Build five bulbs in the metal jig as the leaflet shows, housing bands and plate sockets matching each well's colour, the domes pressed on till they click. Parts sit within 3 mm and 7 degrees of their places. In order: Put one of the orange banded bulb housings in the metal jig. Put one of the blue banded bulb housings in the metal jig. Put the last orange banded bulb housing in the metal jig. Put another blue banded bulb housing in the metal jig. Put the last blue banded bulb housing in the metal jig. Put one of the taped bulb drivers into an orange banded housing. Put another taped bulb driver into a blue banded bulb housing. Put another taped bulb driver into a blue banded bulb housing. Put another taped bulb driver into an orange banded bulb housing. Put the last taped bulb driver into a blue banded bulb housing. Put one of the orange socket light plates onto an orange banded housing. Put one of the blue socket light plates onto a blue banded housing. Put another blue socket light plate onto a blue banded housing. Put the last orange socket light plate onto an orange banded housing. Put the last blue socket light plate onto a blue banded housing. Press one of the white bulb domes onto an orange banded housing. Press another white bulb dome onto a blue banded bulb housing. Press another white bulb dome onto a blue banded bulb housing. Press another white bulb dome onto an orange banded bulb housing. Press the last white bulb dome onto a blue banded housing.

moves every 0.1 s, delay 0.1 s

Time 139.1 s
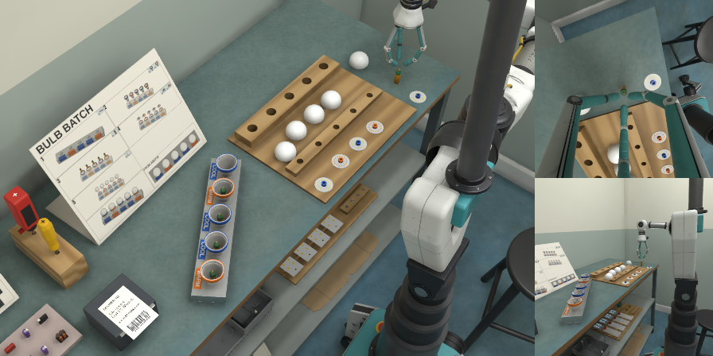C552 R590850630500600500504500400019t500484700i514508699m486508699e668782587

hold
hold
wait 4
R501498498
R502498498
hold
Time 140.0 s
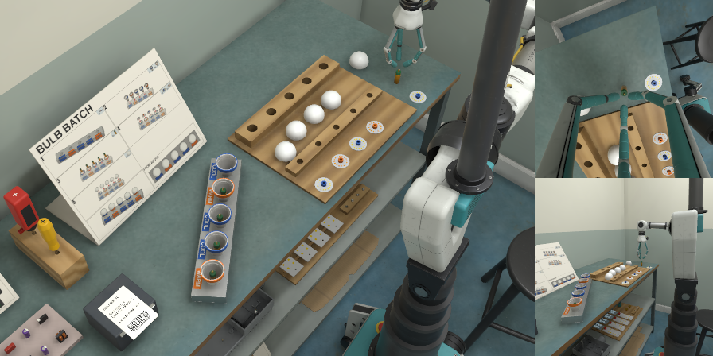C552 R590850630500600500504500400019t500484700i514508699m486508699e668782587

hold
hold
R501507498
R503516497
R503520497
R502518498
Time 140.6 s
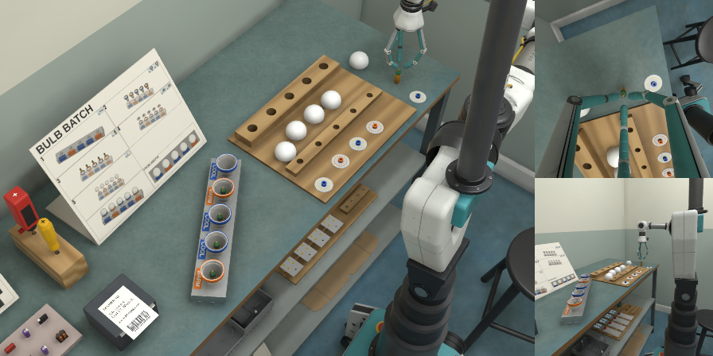C552 R591854630500600500504500400019t500484700i514508699m486508699e669782586

hold
R500504498
hold
hold
hold
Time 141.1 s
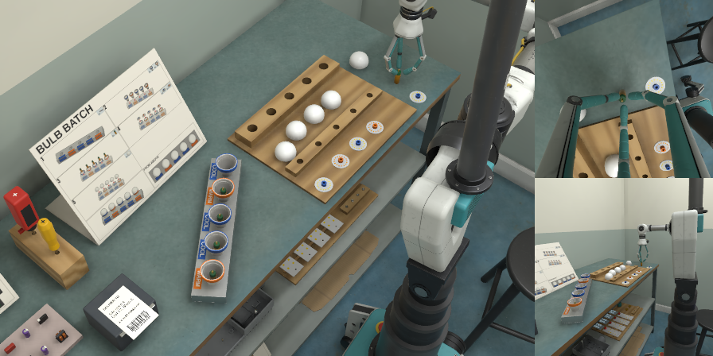C552 R591858630500600500504500400019t500484700i514508699m486508699e669782586

R500499499t500505500i496498500m504498500
hold
Rt500505500i496498500m504497500
Rt500505500i496498500m504497500
Rt500500499i496498500m500499500
Rt500499500i496498500
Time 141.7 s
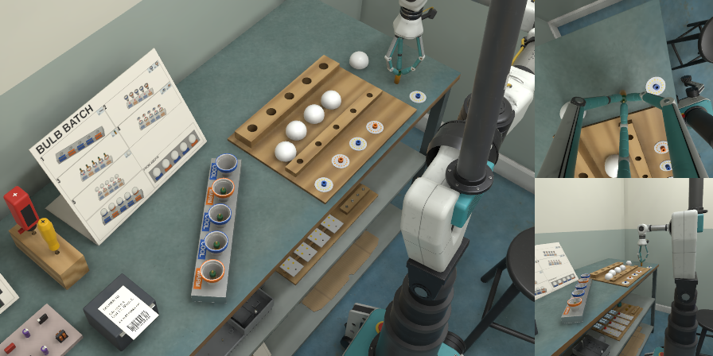C552 R591858630500600500504500400008t500490700i509505699m491506700e669782586

Ri496498500m499500500
Ri496498500
Ri496498500
Rt500505498i496498498m506497498
Rt500507498i494497497m508496497
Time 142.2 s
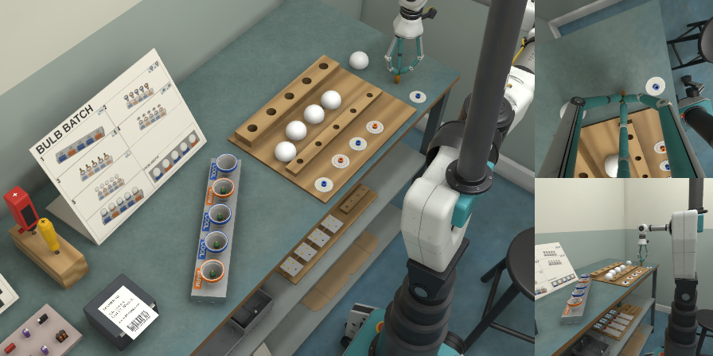C552 R591857630500600500504500400006t500488700i505502700m489506700e669782586

Rt500507498m508496497
hold
hold
R499488497
R495478494500499500500
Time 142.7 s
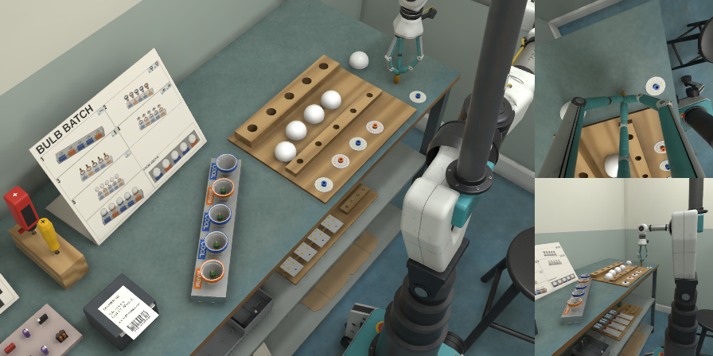C552 R591857630500600500504500400002t500492699i504502699m491505699e669782586

R480472484500497500500t500503499i496497498m506496498
R465474473500494500500i497498498m505497498
R453480463500492500500
R448486459500492500500
R447490457500492500500
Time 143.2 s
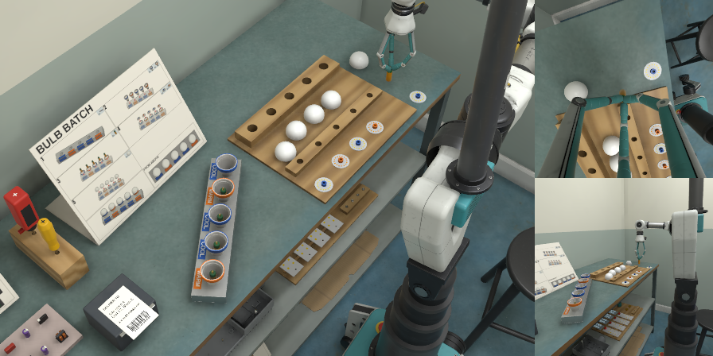C552 R579848621500600500511500401002t500492699i504502698m491505699e661781591

R446491457499492500500
R446491457499491500500
R446491457500491500500e453494520
R446491457500491500500
R445491457500492500500
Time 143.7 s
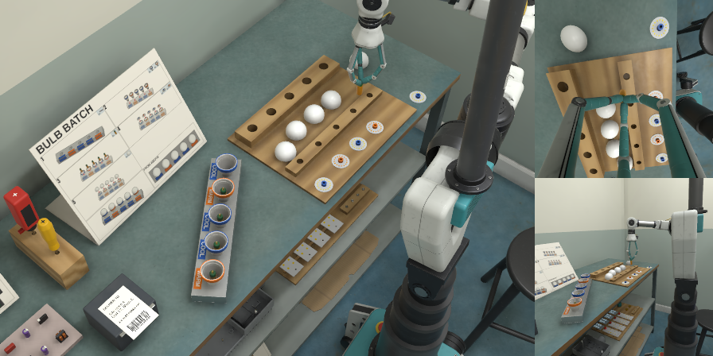C552 R556845603501600500523500403002t500492699i504502698m491505699e642779600

R446491457499492501500
R446492457499492501500
R446492457500491501500
R446491456500491500500e439493505
R446491456500492500500e437491501
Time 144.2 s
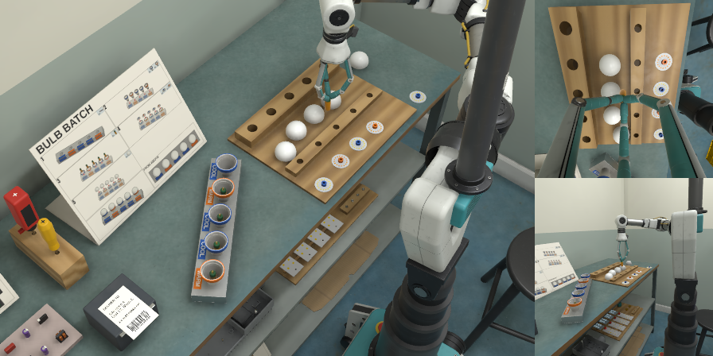C552 R533842585501600500535500406002t500492699i504502698m491505699e616776604

R446491457500492501500
R446491457500492501500
R446492457500491501500
R446492457500491500500
R446492457500491501500
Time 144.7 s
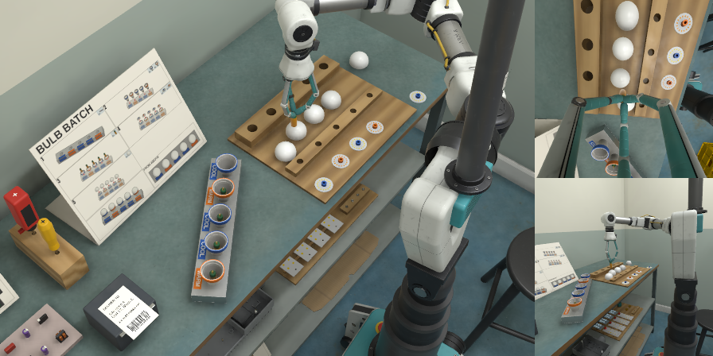C552 R510839567501600500547499412002t500492699i504502698m491505699e587773601

R446491457500492501500
R446491457500492501500e442492475
R446491457500492501500
R447492457500491501500
R451493460500492501500
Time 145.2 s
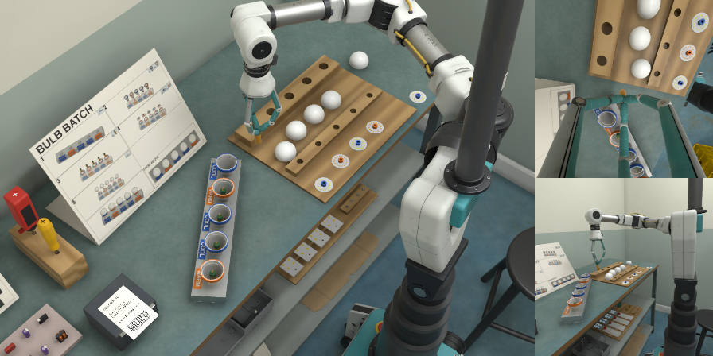C552 R486835549501600500558499418002t500492699i504502698m491505699e561770589

R457495465500493501500
R470500475500495501500
R483505485
R493506493
R498504497
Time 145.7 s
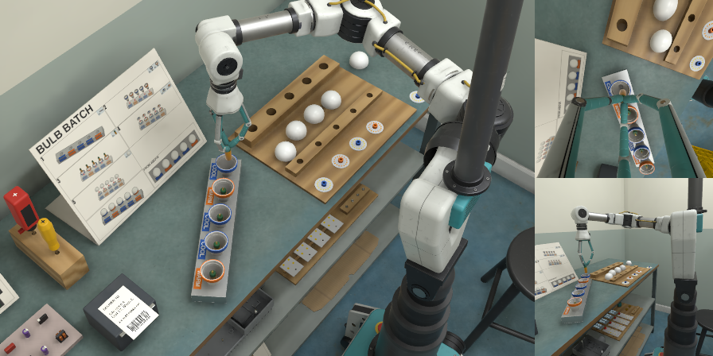C552 R472835537501600500564499423002t500492699i504502698m491505699e549770580

hold
hold
hold
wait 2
R500508500
R500518501
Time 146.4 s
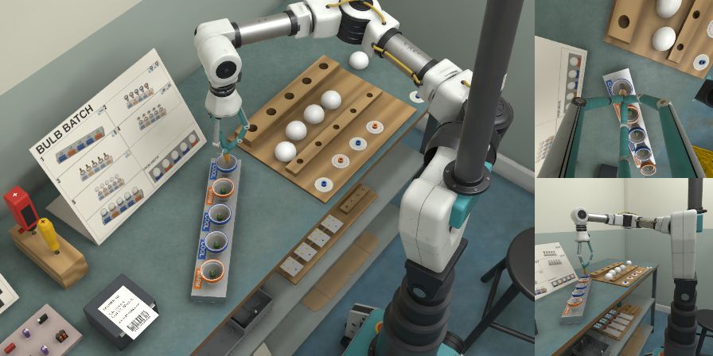C552 R471836537500600499564499423002t500492699i504502698m491505699e549771580

R500527501
R500530500
R500528499
R500524499
R499518500
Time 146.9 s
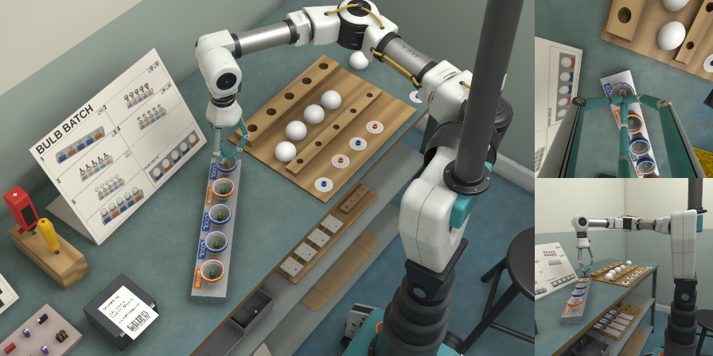C552 R471848537500600499564499423002t500492699i504502698m491505699e549777581

R500515500
R500509499
hold
hold
hold
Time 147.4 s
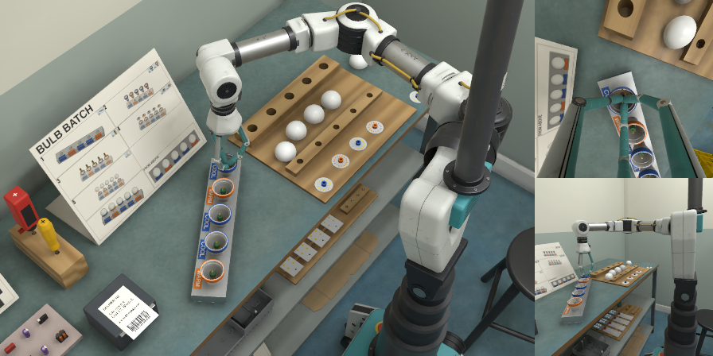C552 R471853538500600499564499423002t500492699i504502698m491505699e549779581

hold
hold
R500500499
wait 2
Rt500502499i498499499m504497498
Rt500499500i501501500m502499499
Rt500497500i506503501m499500500
Rt500496501i507504502m497501501
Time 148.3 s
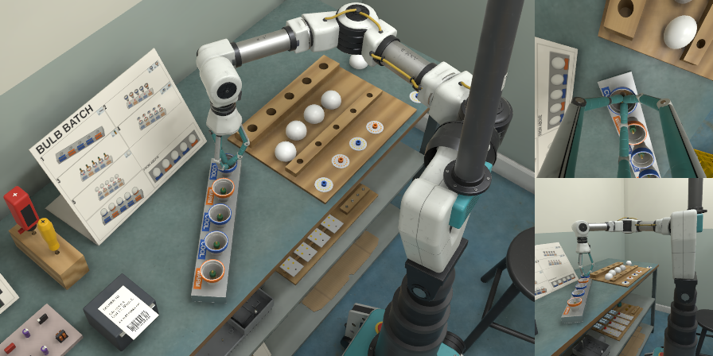C552 R471853538500600499564499423003t500491699i504503698m492505699e549779581

Rt500496501
Rt500497501
R501494499i504502501
R503485499i504502501m497501501
R515481501500501500500t500501500i504502501
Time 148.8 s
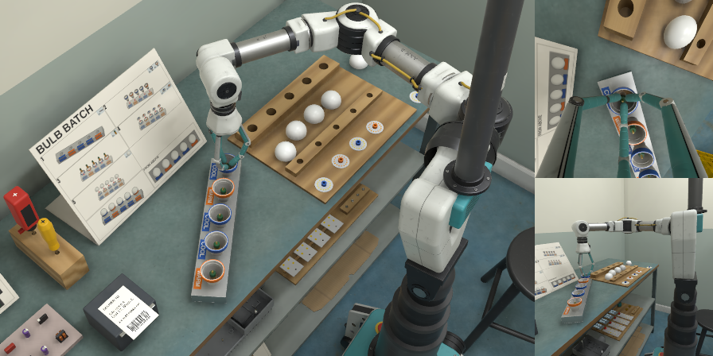C552 R471852538500600499564499423012t500487700i510506700m489506700e549778581

R534486505500502500500i501500500m500501500
R551494509500504500500i499500500
R561501511500504500500m501500500
R565502511500504499500
R566503511500504499500m500499500
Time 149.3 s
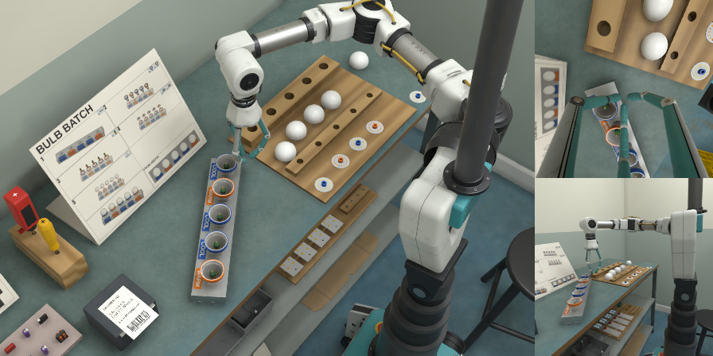C552 R488849541499600500561500421013t500488700i511507700m489507700e565777592

R565503511500505499500
R565503511500505499500e557500522
R565503511500504499500
R565503511500504499500
R565503510500504499500
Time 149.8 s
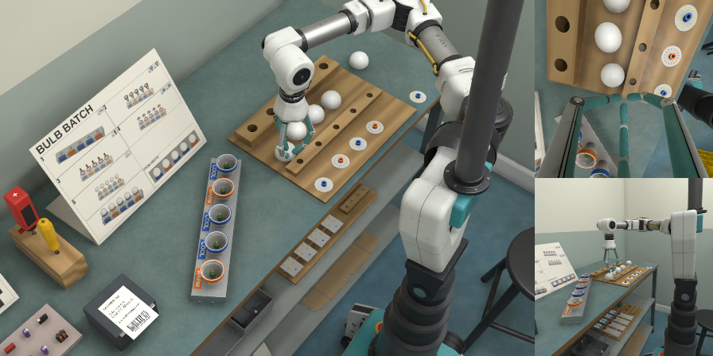C552 R516851547499600500556500417013t500488700i511507700m489506700e590778602

R565503510500504499500
R560506510500504498500
R552511509500504498500
R538515506
R522516502
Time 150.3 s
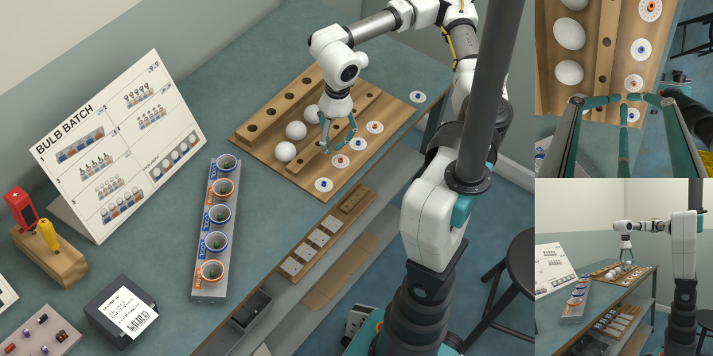C552 R542854552500600500551500414013t500488700i511507700m489506700e615780604

R510513500
R503508499500500500500
hold
hold
hold
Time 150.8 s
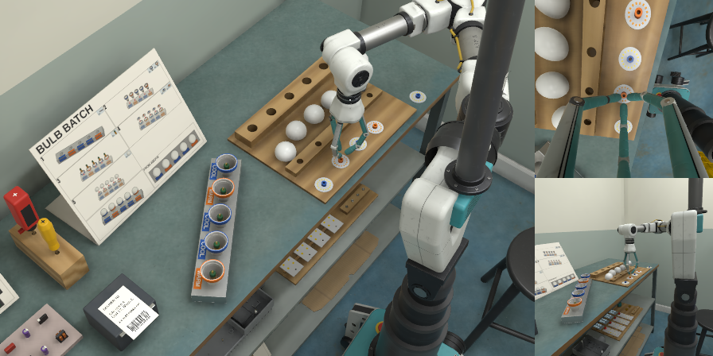C552 R546858553500600500550500413013t500488700i511507700m489506700e618782604

hold
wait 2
R500509498t500495500i504502500m496503500
R500518497
R501522497e501506499
R500519498
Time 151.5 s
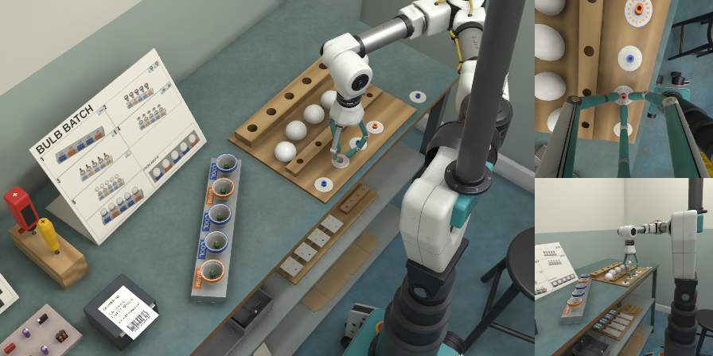C552 R546863553500600500550499413022t500483700i515509700m485509700e617783604

R500511499
R500505499
hold
hold
Rt500506500i495497500m505497500
hold
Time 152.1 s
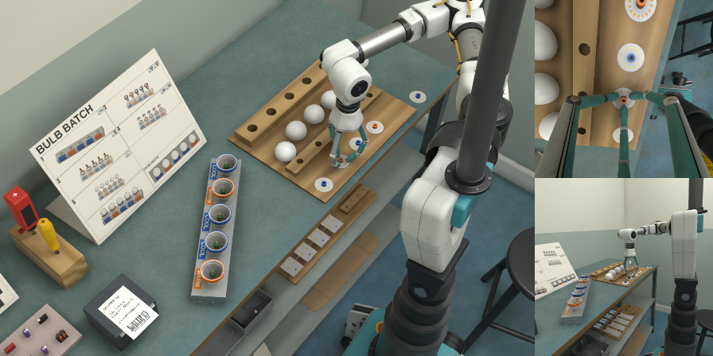C552 R546866553500600500550500413020t500484700i514509700m486509700e617784604

Rt500506500i495497500m505497500
Rt500501500i495497500m505496500
Ri495497500
Ri499500500m505496500
Rt500505498i496498498m504497498
Rt500510497i491495496m509494496
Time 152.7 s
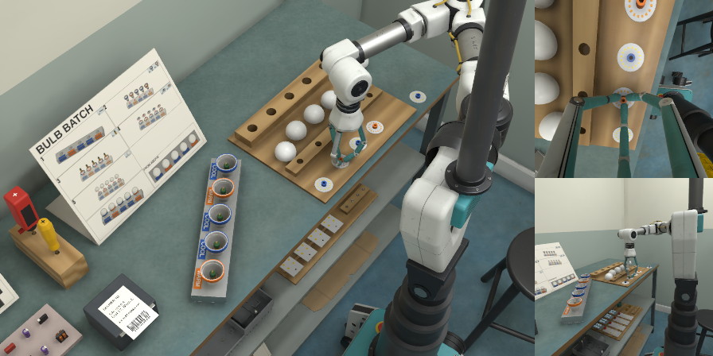C552 R546866553500600500550500413011t500488700i510506700m491506700e617784604

Ri490494496
hold
Rt500508497
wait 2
R499491496
R495481492
R483477479500497500500
R471480465500494500500
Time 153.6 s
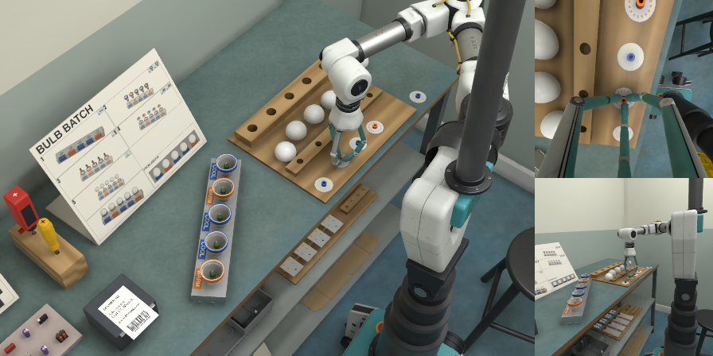C552 R545863552500600499550500413009t500489699i509506699m492506700e614783604

R463485454500492499500e432494496
R458488450500492500500e427494491
R458489449500492500500
R458489448500492500500t500507498i492493496m508493496
R458489448500492500500
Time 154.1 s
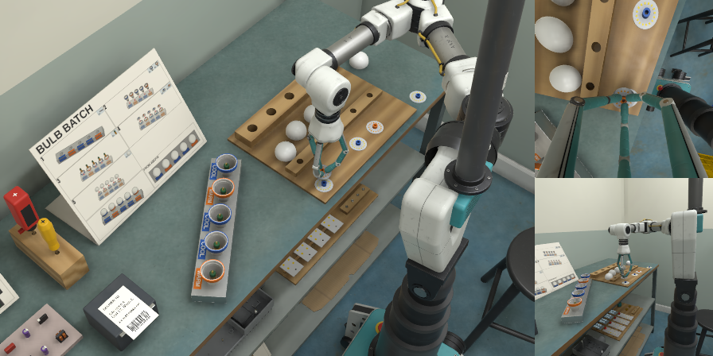C552 R529857533501600500560499420009t500489699i509506699m492506700e581780599

R458489448500492501500
R458490448500492501500
R458490448500492501500e443494466
R458490449500492501500e447493464
R458490449500492501500
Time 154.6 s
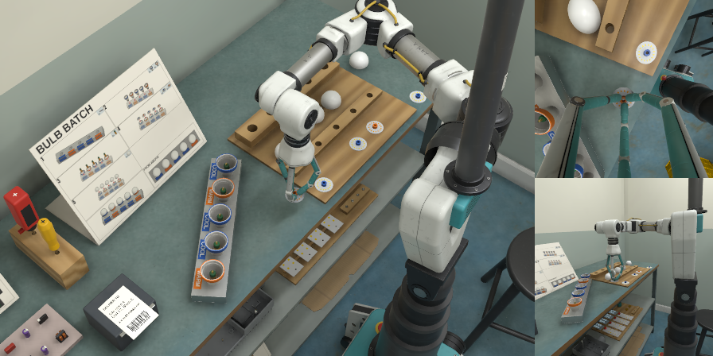C552 R510853511501600500569499427009t500488700i509505699m492506699e553778584

R458489449500492501500
R458489448499492501500
R458490448499492501500
R458490448500492501500
R458490449500492501500
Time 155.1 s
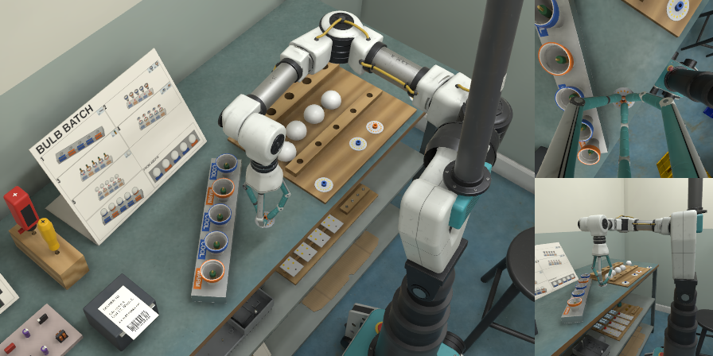C552 R492849489501600500577499436009t500488700i509505699m492506699e534776564

R458489449500492501500
R458490449500493501500
R459490449500493501500
R463491453500493501500
R468493459500493501500
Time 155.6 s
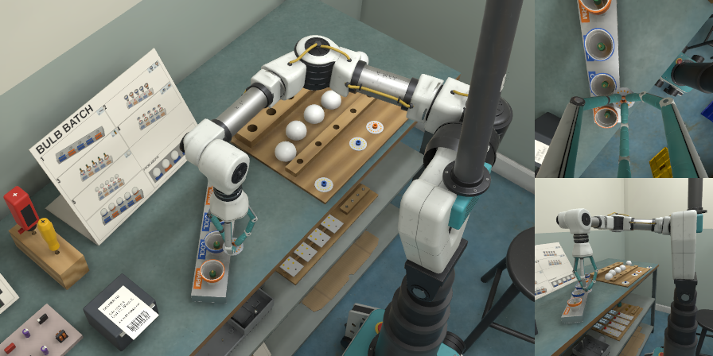C552 R474845467501600500584499445009t500488700i509505699m492506699e521774539

R478500472
R487506483i492494497m507493497
R494507493499499501500
hold
R500501499
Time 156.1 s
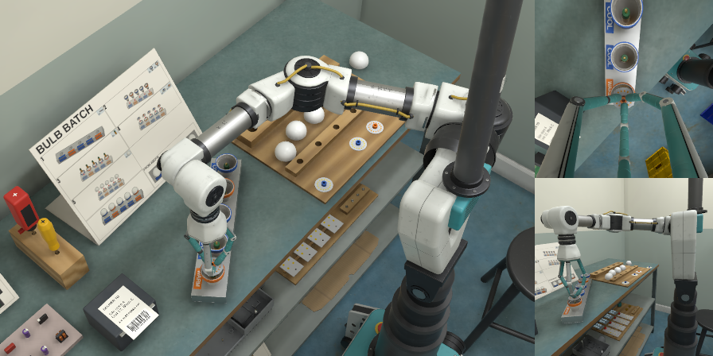C552 R467846457501600500586499450009t500488700i509505699m492506699e518775530

R501500499500500501500
hold
hold
hold
hold
hold
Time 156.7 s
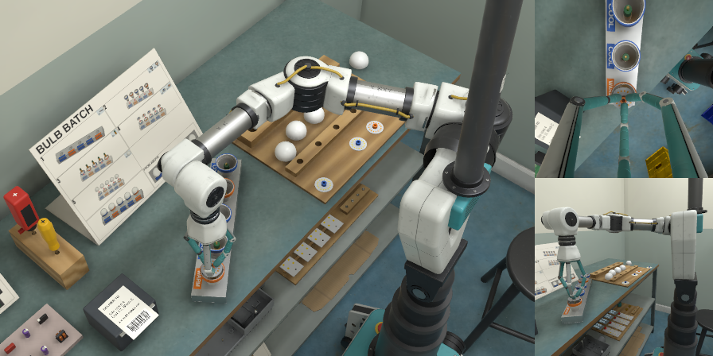C552 R466846457500600500587500450009t500488700i509505699m492506699e518775530

R501498500
hold
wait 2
R501504500
R501509501
R501512501
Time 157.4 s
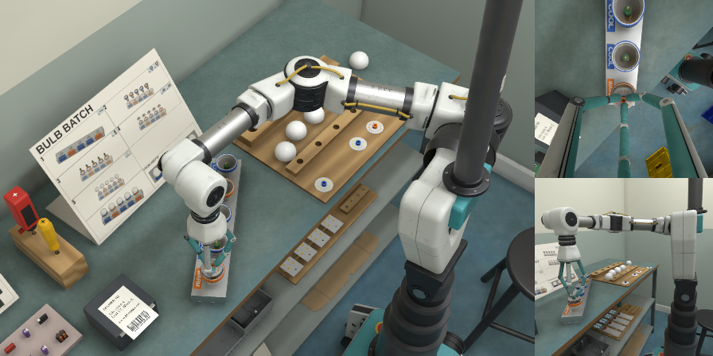C552 R467847458500600500587500450009t500488700i509505699m492506699e519776530

R501511501
R501509500
R501508499
R501505499
hold
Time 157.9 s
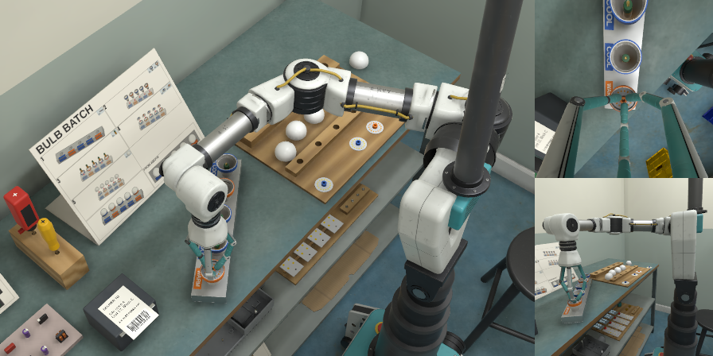C552 R467851458500600500587500450009t500488700i509505699m492506699e519778531

hold
Rt500506498i494495498m505496498
Rt500502499i498498499m502499499
Rt500499500i501500500m499500500
Rt500499500i501501500m499501500
Rt500498500i502501500m498501500
Rt500497500i502501500m498501500
Rt500495500i504502500m496502500
Rt500495500i505503500m495502500
Rm496502500
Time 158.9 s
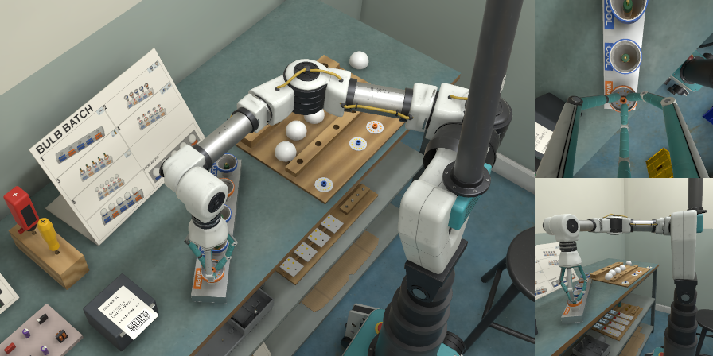C552 R467851458500600500587500450017t500484699i512507699m488508699e519778531

Rm497502501
R501498500t500498501i503502501
R501489500t500499501
R504480503
R516479516500502500500t500502500
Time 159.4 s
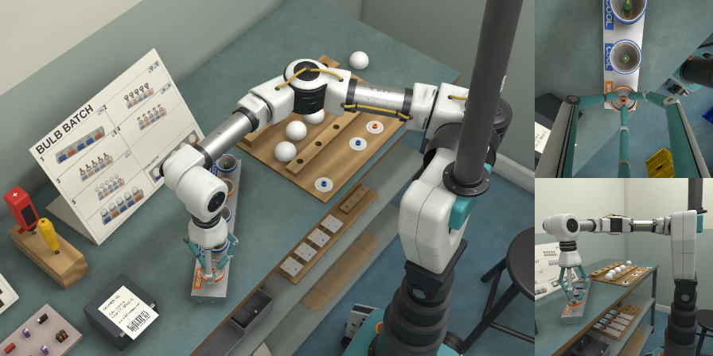C552 R467850458500600500587500450024t500480700i516509699m485510700e519776531

R529486530500505500500i499499500m500499499
R539495542500507500500
R544501547500508499500
R546505548500507499500
R546506548500507499500
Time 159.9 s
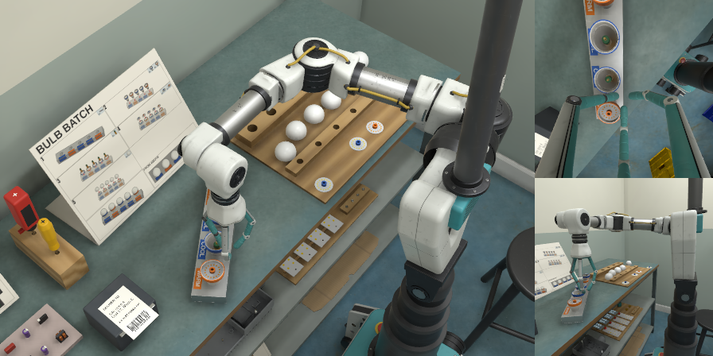C552 R480846473500600500582500443022t500482700i515508699m485509699e527775552

R546507548500507499500
R546506549501508499500
R546507548501508499500
R545506548501508499500
R545507548500507499500
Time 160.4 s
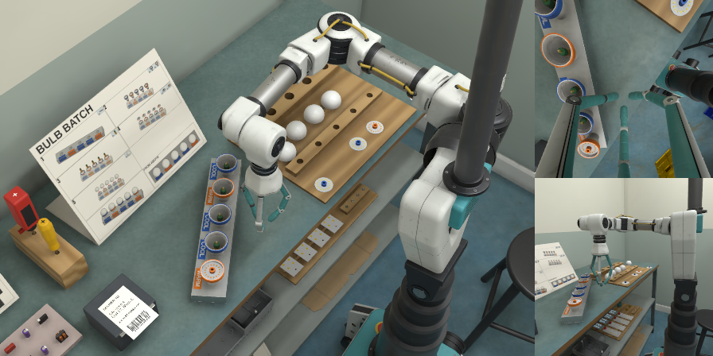C552 R499849495499600500575500434022t500482700i515508699m485509699e543777575

R545507548500507499500
R546507547500507498500
R546506547501508499500
R545506547501508499500
R544506547501507499500e568502532
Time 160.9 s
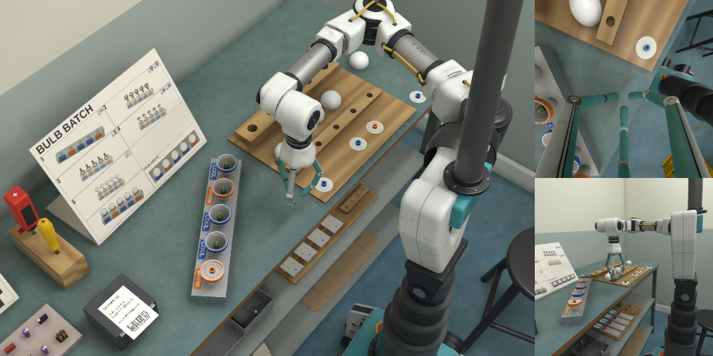C552 R518852516499600499568500426022t500482700i515508699m485509699e568779593

R541507543500507499500e566502525
R535508536500506499500
R524510524
R513511513
R505509504
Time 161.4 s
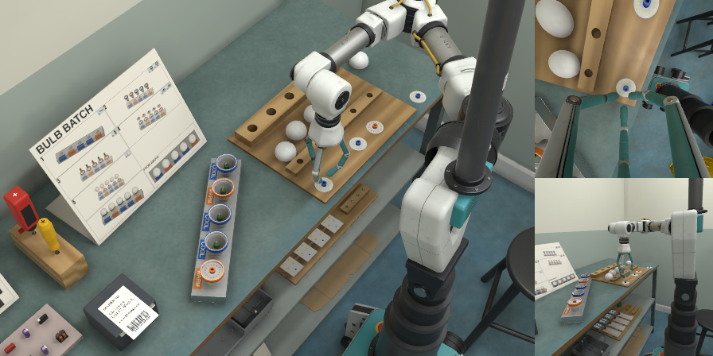C552 R533856533500600499561499421022t500482700i515508699m485509699e589781602

hold
R500501499
hold
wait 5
R500499498
hold
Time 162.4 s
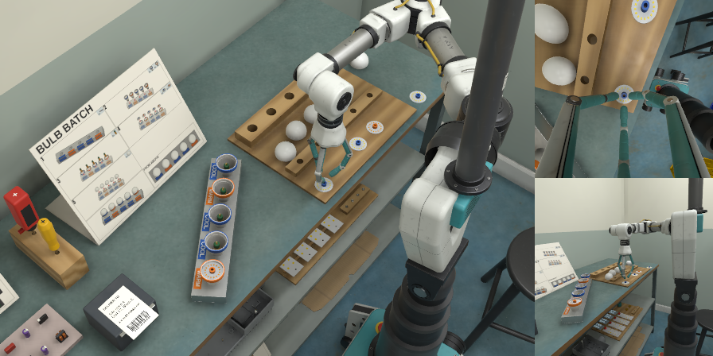C552 R534858533500600499561499421022t500482700i515508699m485509699e590781602

hold
R501509497
R501518497
R501523497
R500520498
R501512498
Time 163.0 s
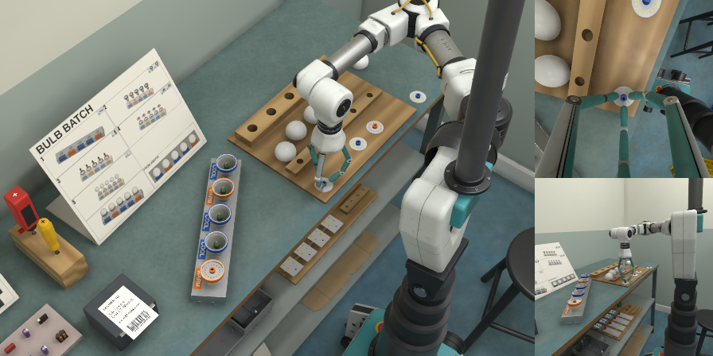C552 R534865533501600499561499421022t500482700i515508699m485509699e589785601

hold
Rt500501500
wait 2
Rt500506500i496498500m503498501
hold
Rt500505500i496498500m504498500
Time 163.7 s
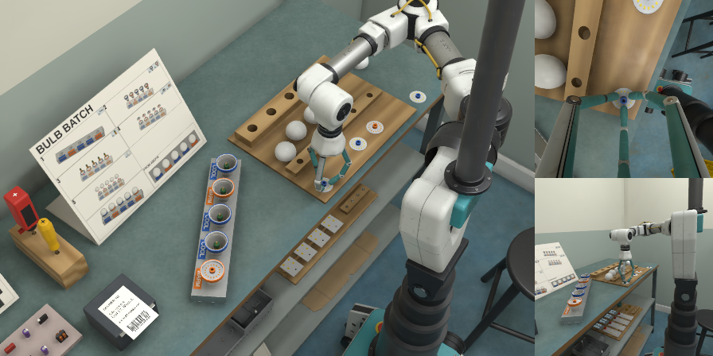C552 R534866533500600500561500421017t500486700i513507699m486508700e589786601

Rt500505500i496498500m505497500
Rt500501500i496498500
Rt500501500i499500500m501500500
Rt500505498i494497498m506497498
Rt500509497i491495496m509495496
Rt500508497
hold
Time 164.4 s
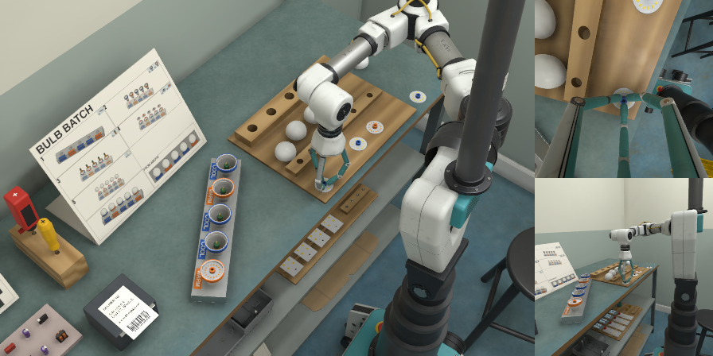C552 R534866533500600499561499421009t500489699i509506699m490506699e589786601

hold
R496493495
R490486491500499500500
R477481481500497500500
R466482471501496500500e453491485
R457484463501495500500e443491480
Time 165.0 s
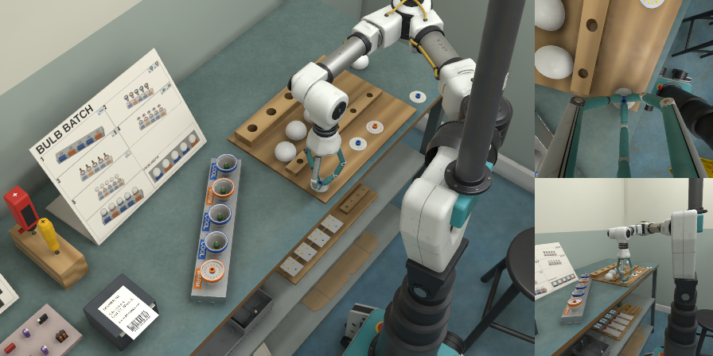C552 R528861528500600499563499422009t500489699i509506699m490506699e580784599

R453484460500494500500i493494497m508494497e441491474
R452484459500493500500
R452484459500493501500
R452484459500494501500
R452485459500494501500
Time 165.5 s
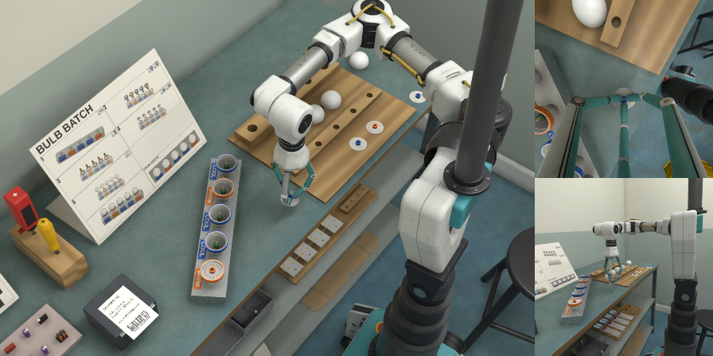C552 R507855511501600500570500429009t500489699i509505699m491506699e554780585

R452485459500494501500
R452485460500493501500
R452484460500494501500
R452484460500494501500
R452484459500494501500
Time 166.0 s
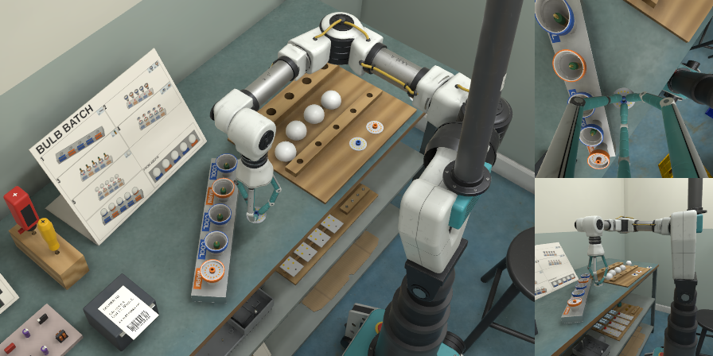C552 R486849494501600500576499435009t500489699i509505699m491506699e536777567

R453485460500494501500
R457487463500494501500
R463490468500494501500
R475497478i493493497m507493497
R486503487
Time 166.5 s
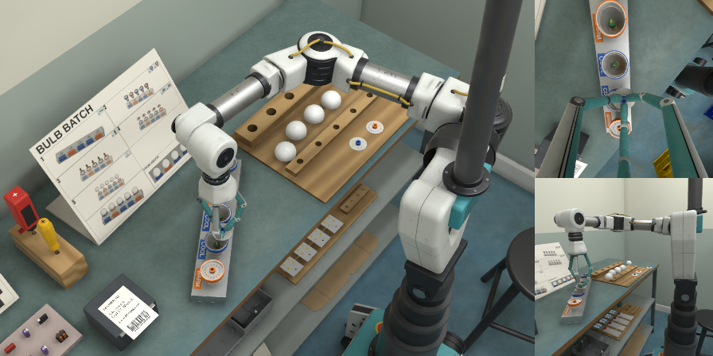C552 R469844479501600500582499442009t500489699i509505699m490506699e525775548

R494505494
R498504497
hold
hold
hold
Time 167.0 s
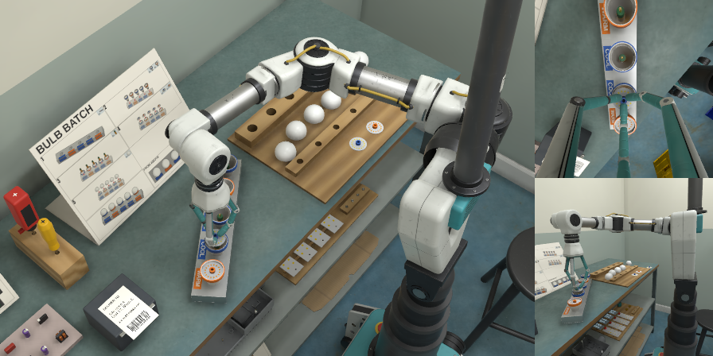C552 R467846478500600500582500443009t500489699i510505699m490505699e524776546

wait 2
R501504500
R501509500
R501511500
R501510499
R501509498
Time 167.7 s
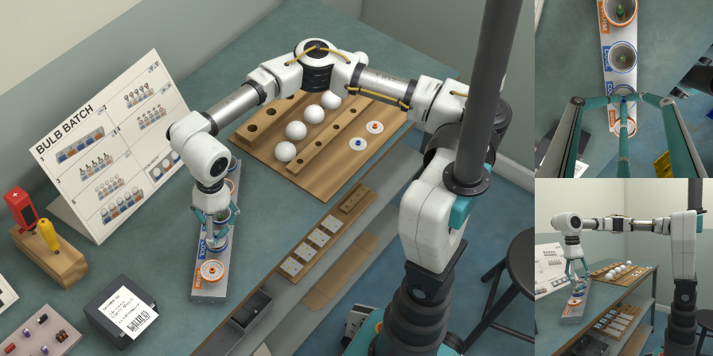C552 R467849478500600500582500443009t500489699i510505699m490505699e524777547

R501508498
R500505499
hold
hold
hold
